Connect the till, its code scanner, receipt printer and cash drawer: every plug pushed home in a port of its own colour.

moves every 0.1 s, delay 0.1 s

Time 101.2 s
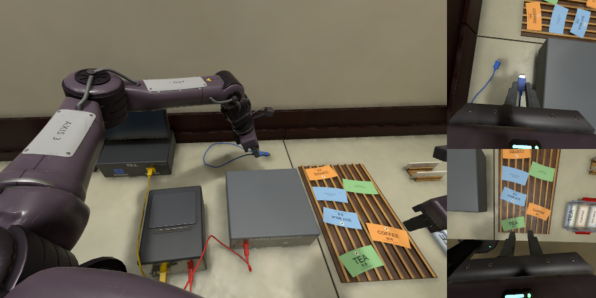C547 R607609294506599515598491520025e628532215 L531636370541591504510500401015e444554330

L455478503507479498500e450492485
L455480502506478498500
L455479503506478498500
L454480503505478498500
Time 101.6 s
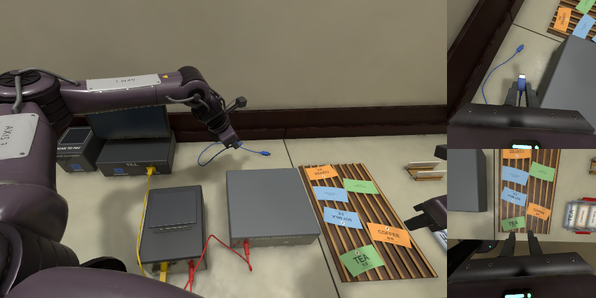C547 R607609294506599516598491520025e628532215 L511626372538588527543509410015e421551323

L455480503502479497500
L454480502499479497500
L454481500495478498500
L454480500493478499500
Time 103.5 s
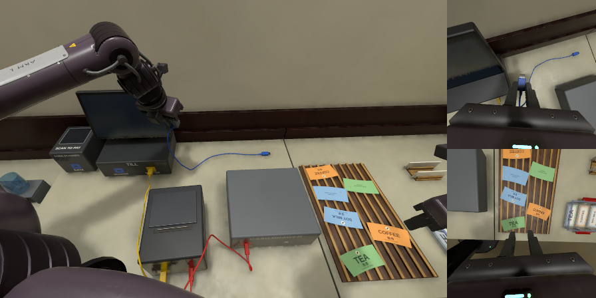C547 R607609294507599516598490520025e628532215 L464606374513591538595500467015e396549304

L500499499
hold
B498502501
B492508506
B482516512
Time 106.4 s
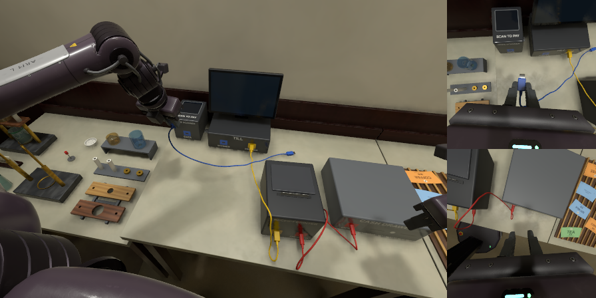C547 R607609294506599515598491520025e628532215 L464606374513591538594500467015e396548304

L492516514500497500500
L490523520500497500500
L489527523501497500500
L488528524501496500500
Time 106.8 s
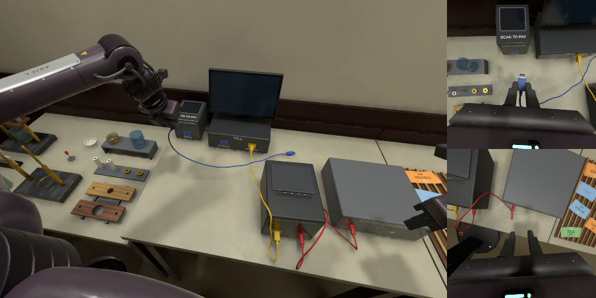C547 R607609294506599516598490520025e628532215 L460615382512592538596500471015e397550305

L487528524500496500500
L487528525500496500500
L488528525501496500500
L488528524501496500500
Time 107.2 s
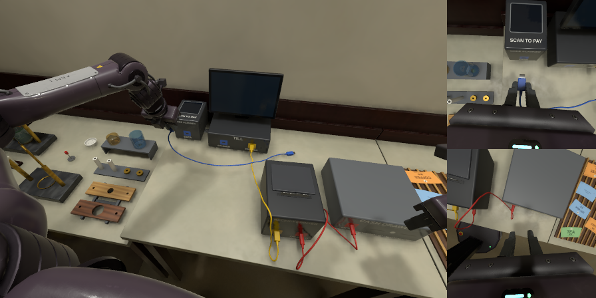C547 R607609294507599516598490520025e628532215 L455626392510592539597500476015e401552309

L488526523501497500500
L490523521501497500500e515504513
L492517515
L495509509500498500500
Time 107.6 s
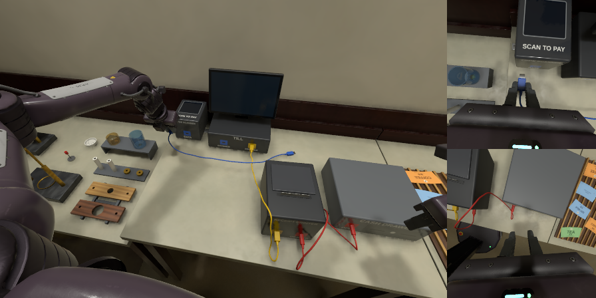C547 R607609294507599515598490520025e628532215 L450640404508591540598500482015e406555314

L498504503500499500500
L500500500
hold
hold
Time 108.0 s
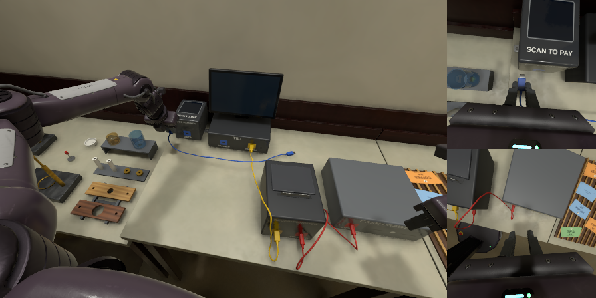C547 R607609294507599516598490520025e628532215 L449642406507591540598500483015e408556315

L504502498
L508506498
L513511498
L517515498
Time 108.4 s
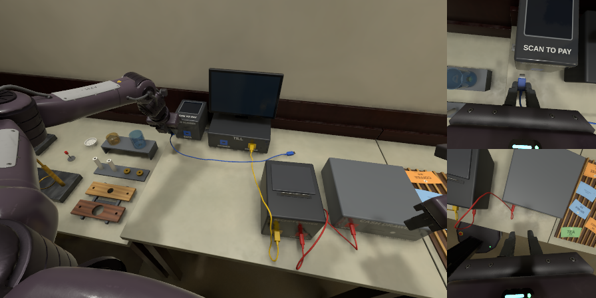C547 R607609294507599516598490520025e628532215 L451643405507591540598500483015e409557316

L519517498
L519516498
L515511500500500501500
L509507503
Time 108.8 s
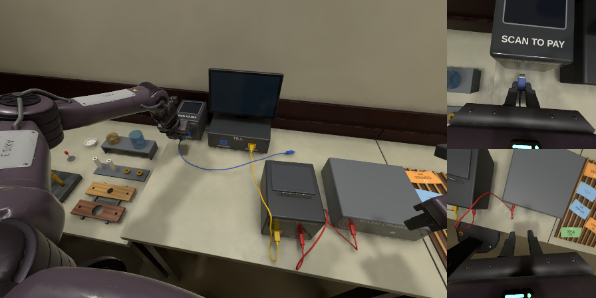C547 R607609294507599515598490520025e628532215 L459651405507591540598500483015e414560319

L505503503500500500500
L502500502
hold
hold
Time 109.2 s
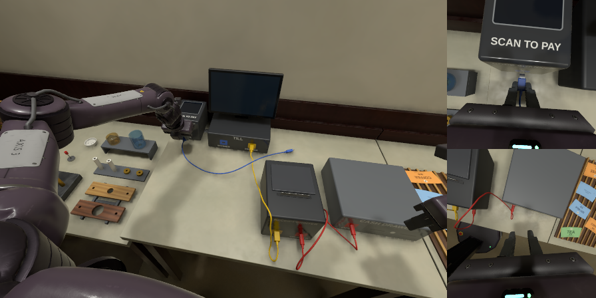C547 R607609294507599516598490520025e628532215 L461653407507591540598500483015e418561321

hold
L500498500
L500498501
L500498502
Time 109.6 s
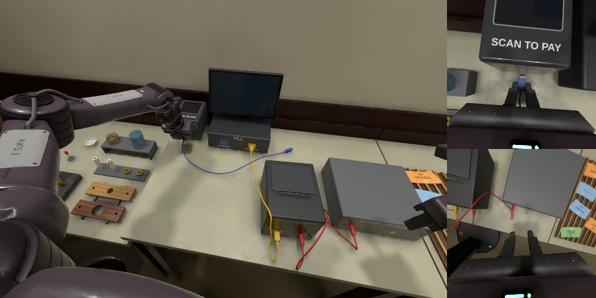C547 R607609294507599516598490520025e628532215 L461653407507591540598500483015e418561321

L500499503
L501499504
L501499505
L501498506
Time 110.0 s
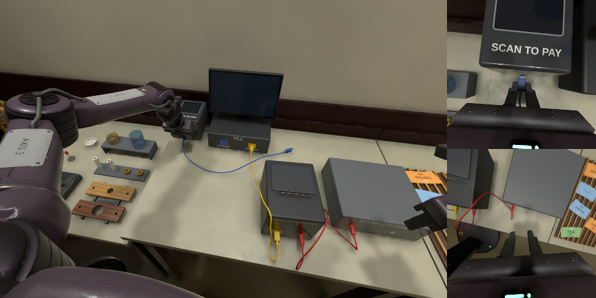C547 R607609294507599516598490520025e628532215 L461653409507592539598500483015e420561322

L501499507
L501499507
hold
hold
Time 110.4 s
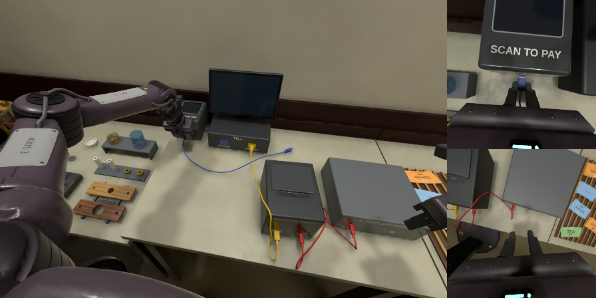C547 R607609295506599516598490519025e628532216 L462653410506592538598501482015e422562324

L501499511
L502499515
L503499518
L503499521
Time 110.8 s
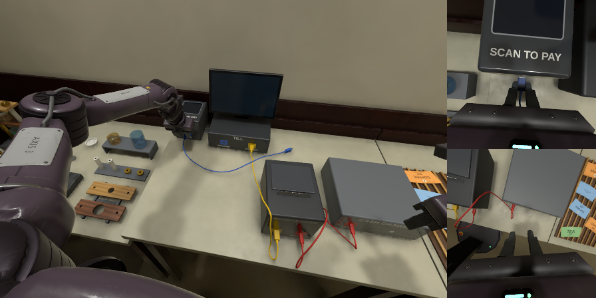C547 R607609295506599516598490519025e628532217 L462653412506593537598501482016e424562326

hold
L502499515
L501498509
L500498504
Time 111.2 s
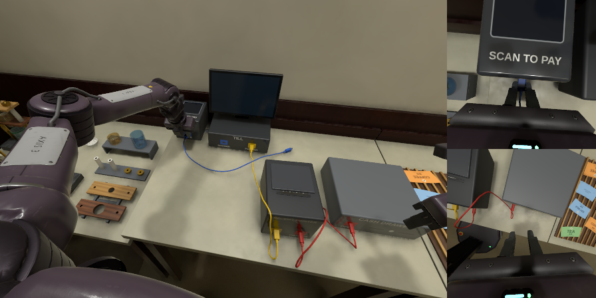C547 R607609296506599516598491519025e628532218 L462653413506593536598501482015e426563327

L500498503504500498500e492496497
L501498503
L501498503
hold
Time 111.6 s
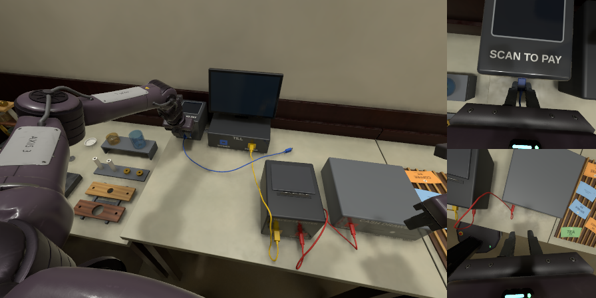C547 R607609295506599515598491520025e628532216 L462653411507592538598500482015e423561324

hold
L501498501
L500498498
hold
hold
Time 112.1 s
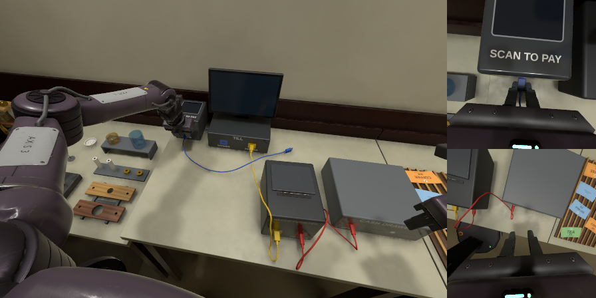C547 R607609294506599515598491520025e628532215 L462653411507592539598500482015e421561323

hold
L500498499
L500498500501500500513
hold
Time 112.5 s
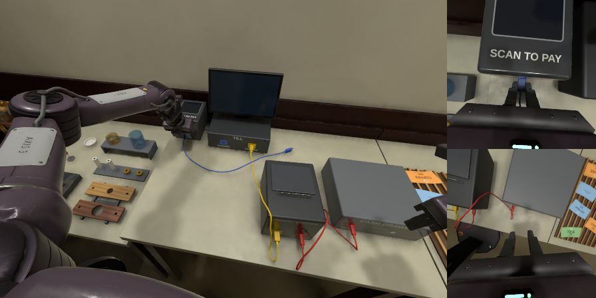C547 R607609294507599515598490520025e628532215 L462653410507592540598500482015e421561322

hold
hold
hold
L500500498500500500500
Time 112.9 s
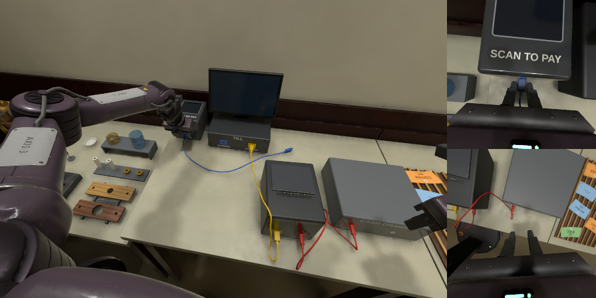C547 R607609294507599516598490520025e628532215 L462653411507591540598500482028e421561323

R500500500500499500500 L500499498
R500500504499495499500 L500495497
R501501510498490497507 L499490495
R502503520497483494500 L498482491
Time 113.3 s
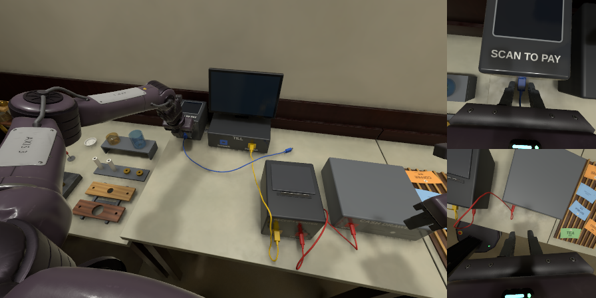C547 R607609295506599515597490521025e628531216 L462652411507591540598500482028e421561322

R503505528496476492512 L497474487
R503505533496472491500 L497467485
R503505535497471491505e483488540 L497462483
R503505535498470490500 L497460484
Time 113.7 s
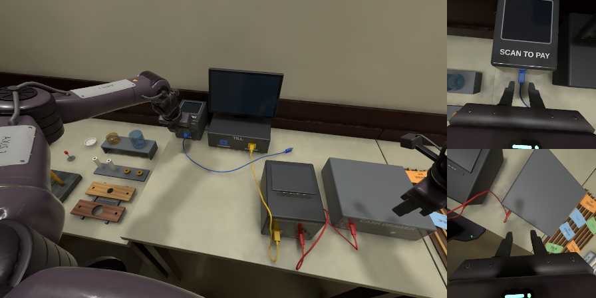C547 R609611307513598513582483554037e624527230 L461641406507591540598500482028e414556319

R504504534499470489500 L498461487
R504505535500471489500 L499465493
R504505536502471490500 L500470497
R504505536503471490500 L501479498
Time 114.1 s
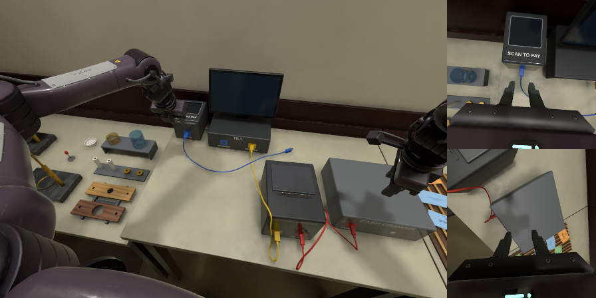C547 R610614323521596517546474585042e617524244 L460625401507591540598500482028e409552315

R503505533503473491500e495508515 L501486498e505493502
R502503524503480493500e498509510 L501492498
R502501515503487496500
R501499507502493498500
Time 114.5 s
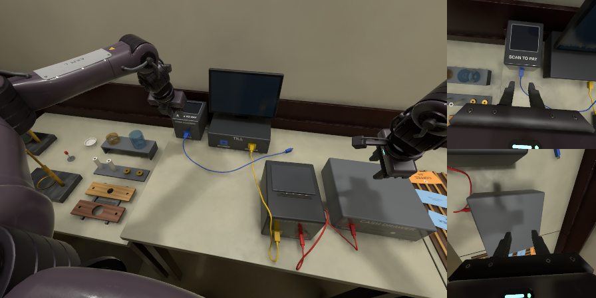C547 R611616337524593529510468594042e615527250 L460619401507591540598500482028e408549315

L500499499
L500499499
R501500498
hold
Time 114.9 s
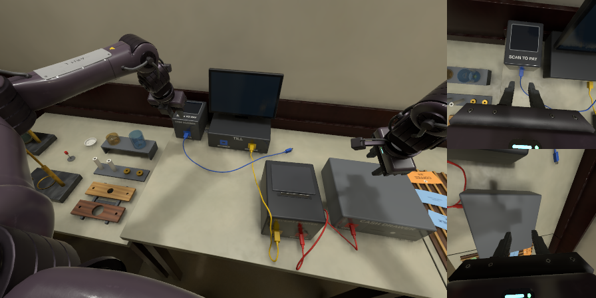C547 R611616340524591533500466594042e615527250 L460618401507591540598500482028e408549315

hold
R501500498
R502500497
hold
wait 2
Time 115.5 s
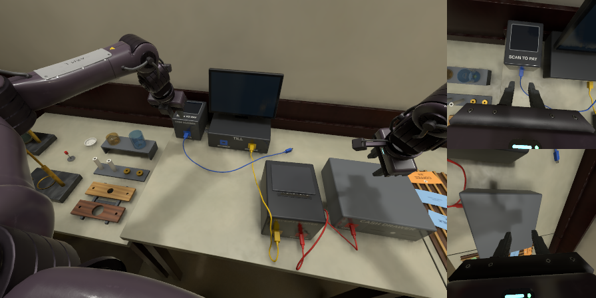C547 R612616340524591533500466594042e615527249 L460618401507591540598500482028e409549315

B501499503
B506494513
B514487528
R502501500 B521480543
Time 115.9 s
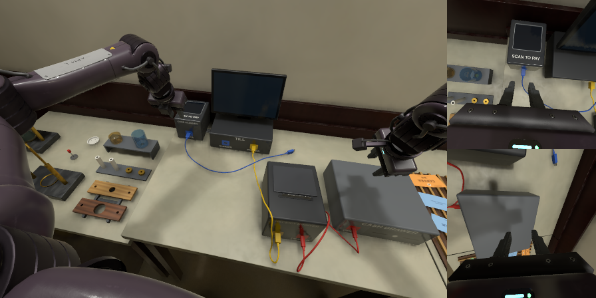C547 R612616340525591533500466594042e615527248 L460618401507591540598500482028e410549316

B527475555
B531471563
B534470568
B534470568
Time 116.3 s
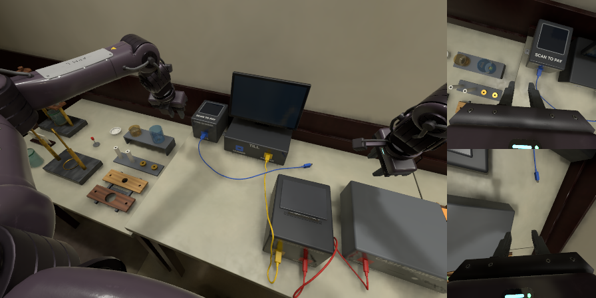C547 R612617340524591533500466594042e615527250 L460619401507591540598500482028e409549316

B532471566
B528474559
B524478549
B518484536
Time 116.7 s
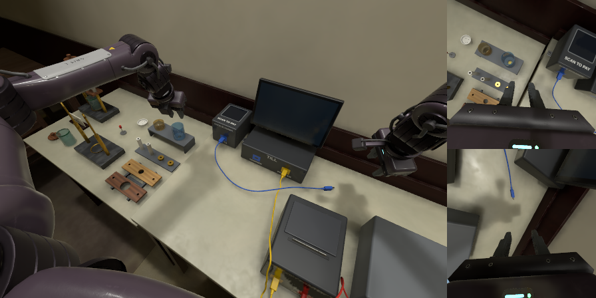C547 R611616340524591533500466594042e613527246 L460619400507591540598500482028e408549315

B510490522
hold
hold
hold
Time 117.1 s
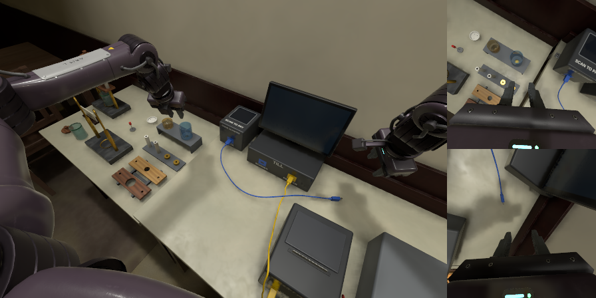C547 R611616339524591533500466594042e614527249 L460618400507591540598500482028e407549314

hold
hold
hold
hold
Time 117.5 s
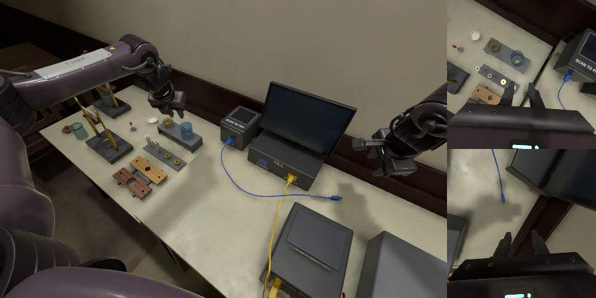C547 R612616340524591533500466594042e615527250 L460619401507591540598500482028e409549315

hold
hold
hold
R500506499498500501500
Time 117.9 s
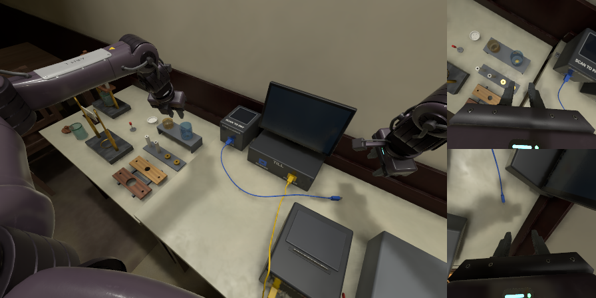C547 R612616340524591533500466594042e615527249 L460618401507591540598500482028e408549315

R500515499496500503500
R499526498494500505500
R498535497491500507500
R497541498489499509500
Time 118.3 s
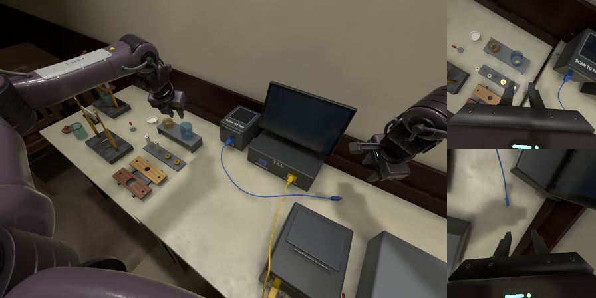C547 R611625340519595525502474596042e614530253 L460618401507591540598500482028e409549315

R497543498488499509500
R497542497488500509500e483536528
R497539497489500509500e479535527
R498530497492500506500e480527522
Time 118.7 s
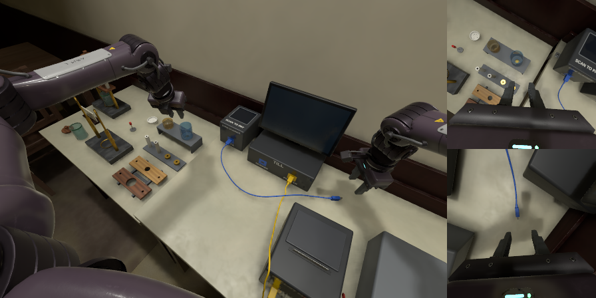C547 R610644339505600507504493600042e609543263 L460619401507591540598500482028e409549315

R498517498495500504500e484521516
R499507497
R500502497
hold
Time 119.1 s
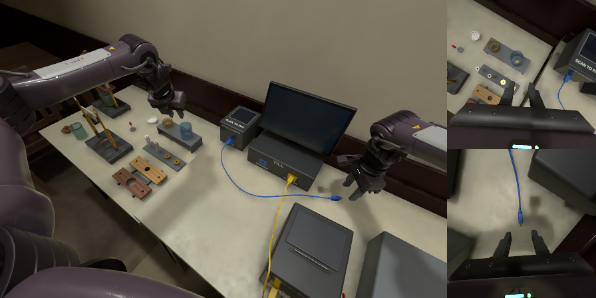C547 R609651339500600500504500600042e603551269 L460618400507591540598500482028e408549314

hold
hold
hold
R500505499500500500491
R500511498500500500480
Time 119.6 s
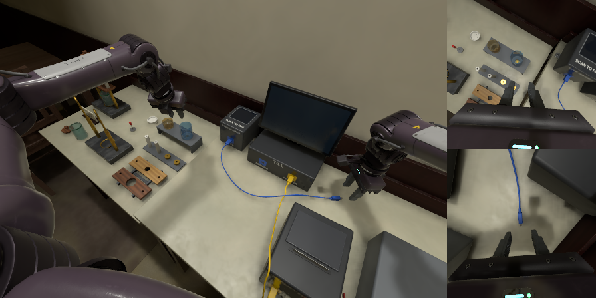C547 R609652339500600500504500600042e603551269 L460618400507591540598500482028e408549315

R499517498
R499521498
R500519498
R501514498
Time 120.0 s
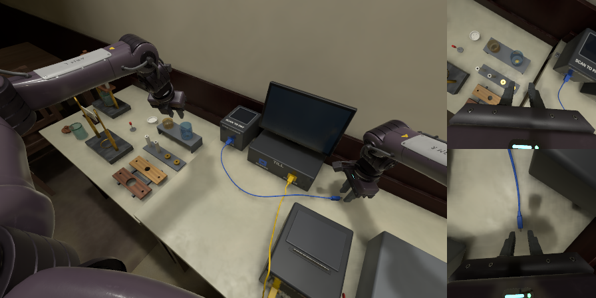C547 R609659339500600500504500600025e602556271 L460618400507591540598500482028e408549315

R500509498
R500505498500501500500
hold
R500501497
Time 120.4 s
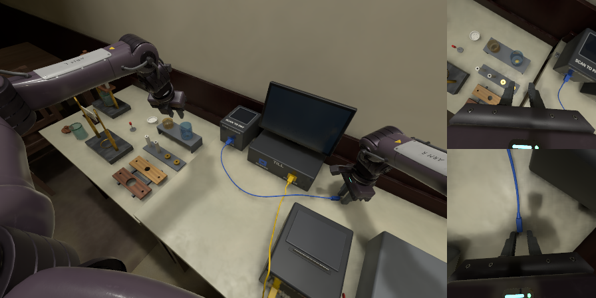C547 R609663339500600500504500600022e600560271 L460618400507591540598500482028e408549315

R500500498500500500477
hold
hold
hold
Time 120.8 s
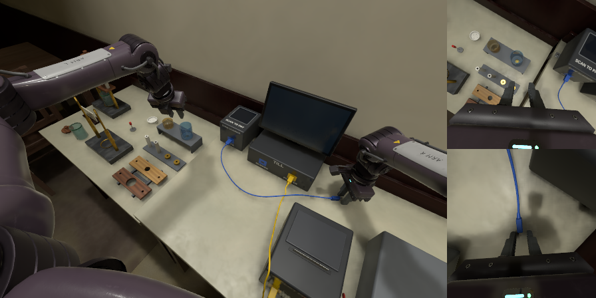C547 R609664339500600500505500600022e600560272 L460618400507591540598500482028e408549315

hold
hold
hold
hold
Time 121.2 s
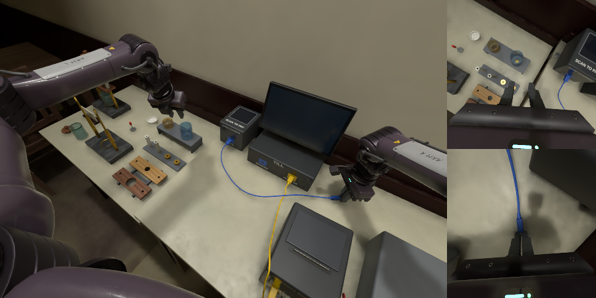C547 R609664339500600500505500600003e600560272 L460618400507591540598500482028e408549315

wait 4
R500498497
hold
hold
hold
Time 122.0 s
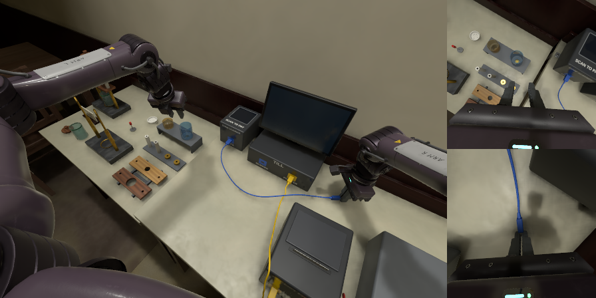C547 R609664339500600500505500600003e600560271 L460618400507591540598500482028e408549315

R500495498 L507498494500502498500
R500489498 L515497489499504496500
R500479497 L524496483498508493500
R500470497501499500500 L533494477497511491500
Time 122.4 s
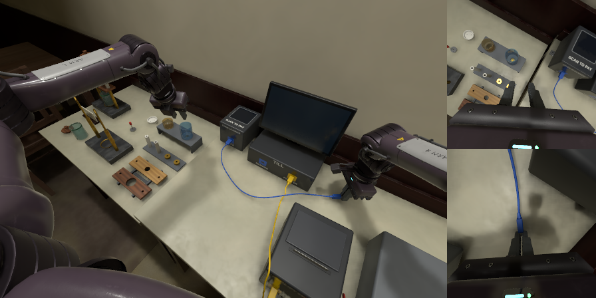C547 R609660339500600500505500600003e601558271 L464618398513591539597495478028e408549314

R499463498503498500500 L538493473496512490500
R497461499505496500500 L540493472495512489500
R490466501508493500500 L541493472494513489500e503500503
R480472503511491501500 L540493472494513489503e505498504
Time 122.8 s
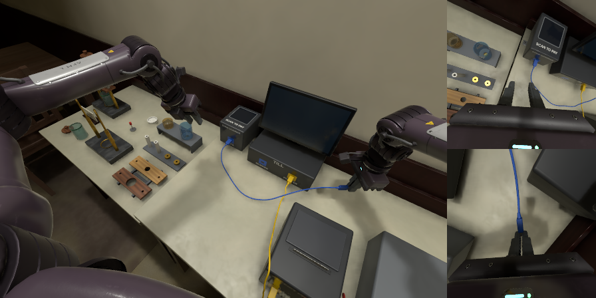C547 R607644339500600506500494600003e607548266 L481615387534590528590478461028e406551313

R470477506513490501500 L539493472494513489500
R462480506513489501500 L539493471493513490500
R458483506513489502500 L539493471493513490500
R458483507514489503500 L539493471492513490500
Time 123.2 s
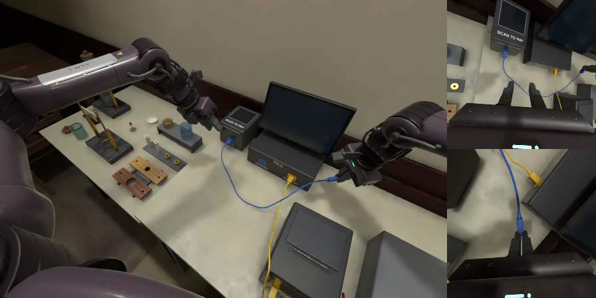C547 R593635342497597525484475595003e614542258 L499613375552585511576461448031e408551315

R458483506514489504500 L539492471492513490500
R458482506514489504500 L539492471493513491500
R460483506514489503500 L537492471493513491500e519503511
R462483505514490503500 L536493472492512492500e521501513
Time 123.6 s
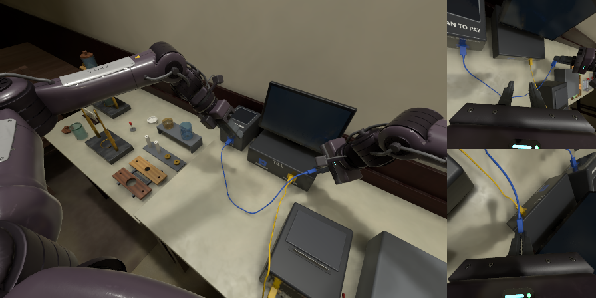C547 R574627346486589543470454584003e618542253 L516610362564577489557444440031e414553319

R461483505513490504500 L533493474491511494500
R461483505513490504500e499502502 L529493476491510495500
R460483505511490506500 L521495482493508497500
R461484503508490507500 L512497488495505499500
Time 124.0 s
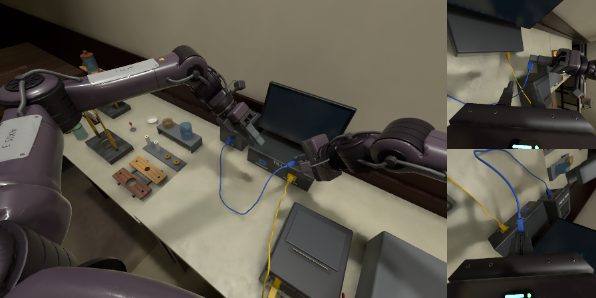C547 R557620348474578557462437568003e618543251 L530607352567568469542432440031e422554323

R470487502506492506500 L505498493
R480491500504495505500
R490495499501497503500
R498499499500499501500
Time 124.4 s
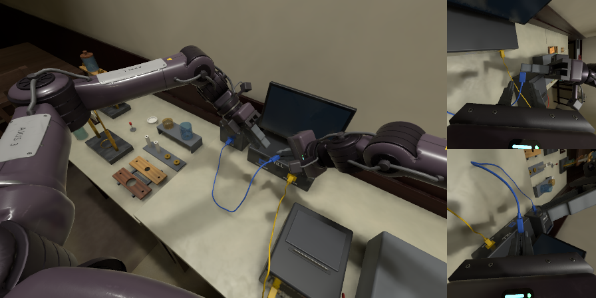C547 R545615350461571559461429559003e618545252 L532607349566566465540430441031e426554325

hold
hold
R500499498
R500499498
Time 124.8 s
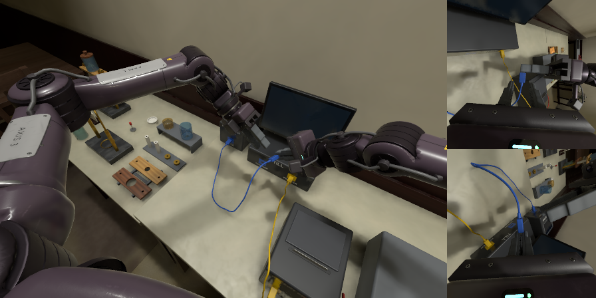C547 R545616350461571559461429559003e618545252 L532607350566567465540430441031e426554325

L502501497500500499500
L505503496
L508507494
L511510491
